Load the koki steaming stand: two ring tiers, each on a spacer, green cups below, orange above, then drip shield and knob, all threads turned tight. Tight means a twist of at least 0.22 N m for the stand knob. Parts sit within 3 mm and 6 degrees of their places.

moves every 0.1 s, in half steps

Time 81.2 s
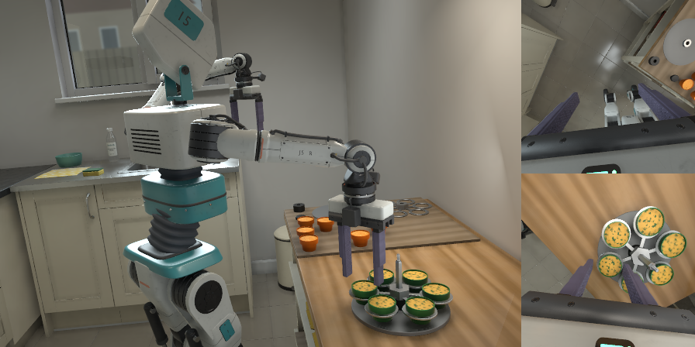C512 R545610474500600500573500432064e471529476 L485553680500600500568500427128e414498703

R488478596e489488502
R487494602e502492500
R488502606e510494500
R487502608502500500490e520498501
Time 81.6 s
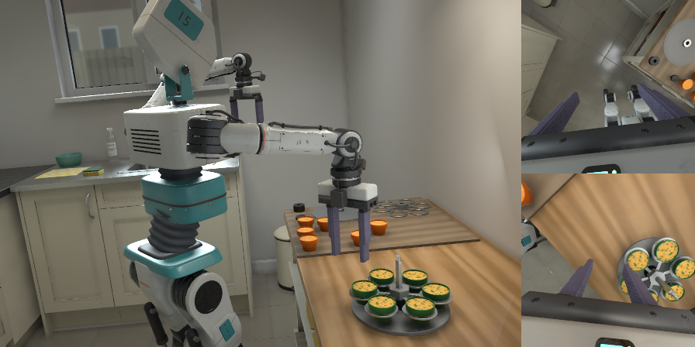C512 R543607495500600499573499432064e471527476 L485553680500600500568500427128e414498703

R487500608e531500501
R488502606e541500501
R488504606e549504501
R488502606e557506503
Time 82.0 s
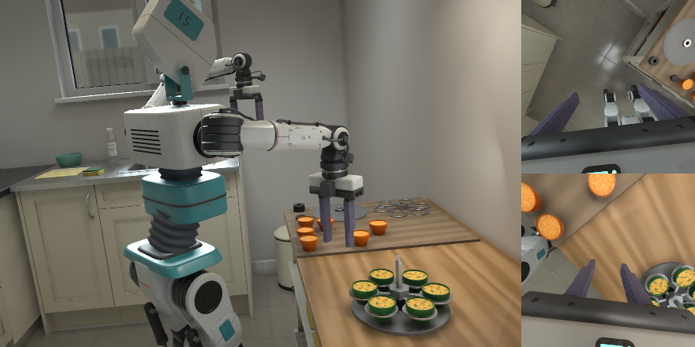C512 R540607519500600499573499432054e480527476 L485553680500600500568500427128e414498703

R494502607e576512509
R500502605
R507502604
R511502605
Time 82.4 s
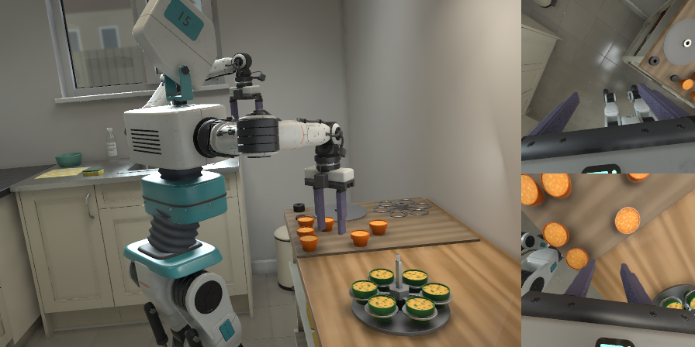C512 R540608539500600499573499432054e499530480 L485553680500600500568500427128e414498703

R506502608
R498500608
R488500606
R480502604
